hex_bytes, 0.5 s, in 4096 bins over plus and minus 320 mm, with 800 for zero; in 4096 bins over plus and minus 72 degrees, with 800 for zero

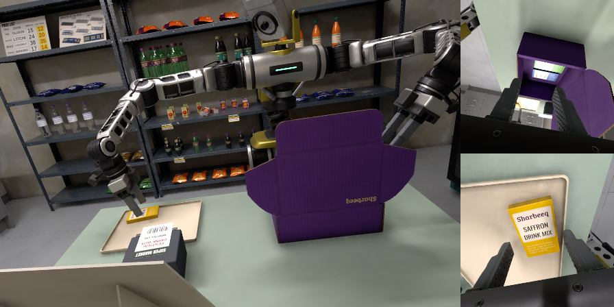R -346 413 743, 26 97 4, -16 0 99, 69. L 364 266 648, -59 81 5, -6 2 -100, 44. Base. Camera 457, -5 35 93, 99 15 0

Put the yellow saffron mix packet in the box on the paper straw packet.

82580F87580080080067C800800800800800800987800800800
